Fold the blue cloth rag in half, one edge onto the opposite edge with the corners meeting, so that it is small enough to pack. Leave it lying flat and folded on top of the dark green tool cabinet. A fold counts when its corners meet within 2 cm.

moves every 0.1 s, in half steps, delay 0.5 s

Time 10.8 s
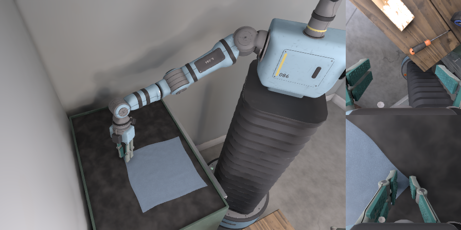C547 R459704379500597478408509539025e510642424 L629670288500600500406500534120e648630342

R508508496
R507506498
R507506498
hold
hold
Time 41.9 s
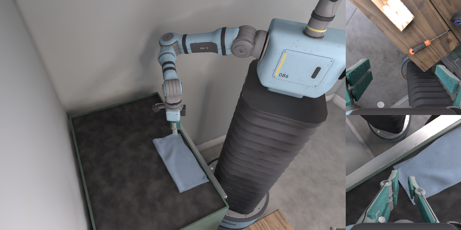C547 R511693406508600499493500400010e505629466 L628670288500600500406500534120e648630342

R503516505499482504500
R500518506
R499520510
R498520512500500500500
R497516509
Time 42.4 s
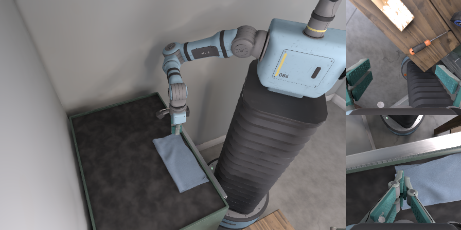C547 R513697406502600500526499404000e509639466 L628670288500600500406500534120e648630342

R496512507
R499510504
R499508502
hold
R500502500
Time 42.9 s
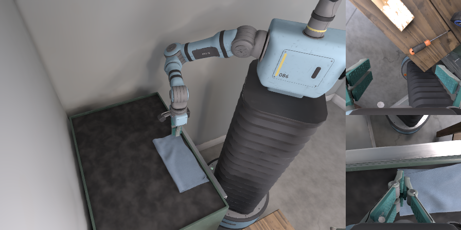C547 R513702408500600500534499406000e510640468 L628670288500600500406500534120e648630342

hold
hold
hold
hold
R500498500
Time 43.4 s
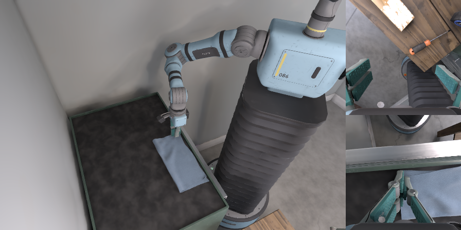C547 R512704409500600500534499406000e511641469 L628670288500600500406500534120e648630342

R502492501
R501484498500500500530
R499468496501506498500
R497456491501512496540
R496452482502522494537
R494454475503528492500
R496472482502520494500
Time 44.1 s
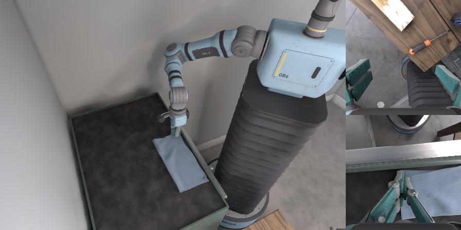C547 R513703409500600500534500406000e510641469 L628670288500600500406500534120e648630342

R498490493
hold
hold
R496504520503496499522
R492510537507490498500
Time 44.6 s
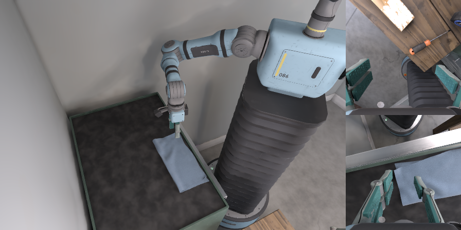C547 R511693405504600501519500402044e507636465 L628670288500600500406500534120e648630342

R490512549511486499500
R491512546511486499500e468346470
R490516541514484503500e472332427
R490520528516482503500e483374401
R490522518512486502500e495442429
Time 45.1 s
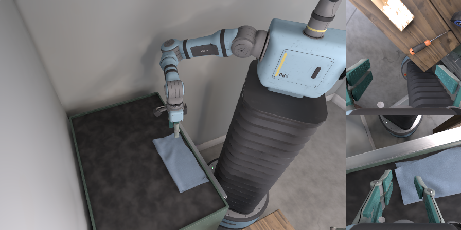C547 R511693407505600502520501402051e506634465 L628670288500600500406500534120e648630342

R492524512506490500500e499482466
R494522513e499502491
R496518513e499506497
R497512508e499500496
R499508502e499494489
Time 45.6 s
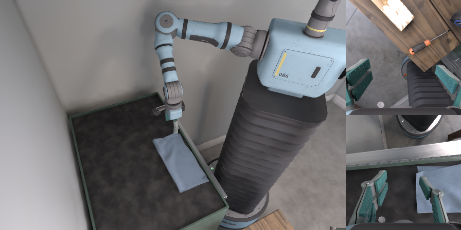C547 R508698417502599514533513406066e500602455 L628670288500600500406500534120e648630342

R501506498e501494492
Re501496496
hold
hold
hold
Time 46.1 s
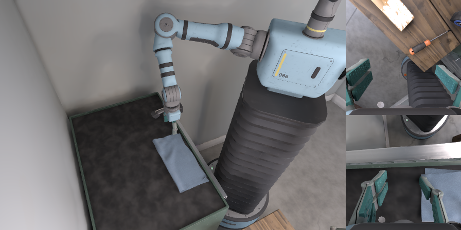C547 R507703420502599515535514408066e499600449 L628670288500600500406500534120e648630342

hold
hold
hold
R502502501
R504502501
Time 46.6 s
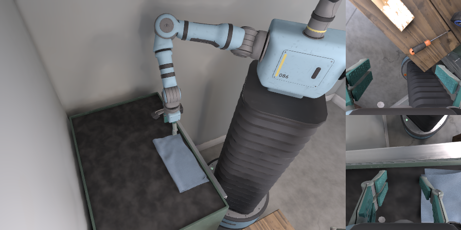C547 R507703419502599516535514408066e499600448 L628670288500600500406500534120e648630342

R507502504
R511502506
R511502506500500500500
R511502506
R511502506
hold
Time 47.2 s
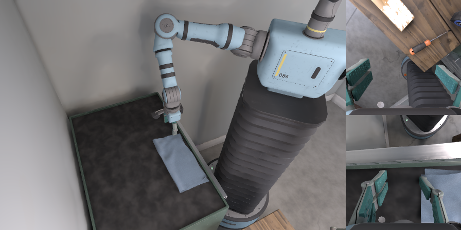C547 R507703419502599515535514408066e499600448 L628670288500600500406500534120e648630342

hold
hold
R500492500
R501484498502500501494
R500474487
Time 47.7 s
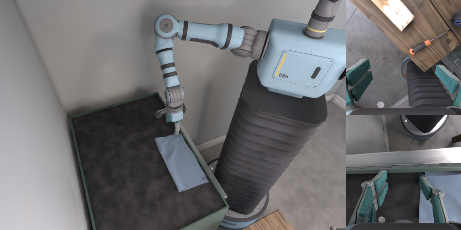C547 R510703420502599515535513407066e499601450 L628670288500600500406500534120e648630342

R499464472502500501490
R501462454502502501500
R506468443
R506482458500502500500
R503492480
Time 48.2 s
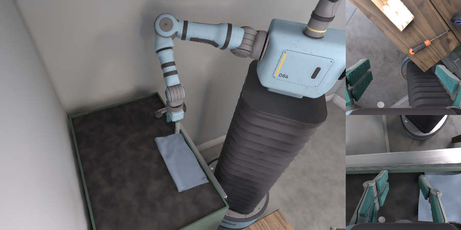C547 R510702420502599515535514407062e499601451 L628670288500600500406500534120e648630342

hold
hold
hold
hold
R506484489497508501497
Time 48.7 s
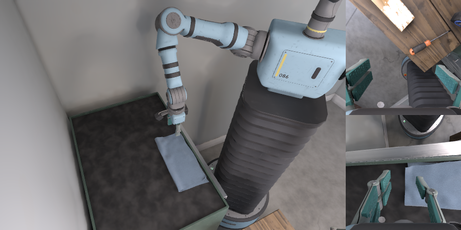C547 R511694409501599517534516407052e502588434 L628670288500600500406500534120e648630342

R512466477496518501500
R517446468496528501500
R520434465494534500500
R520428465492538499500
R517430468490540499500
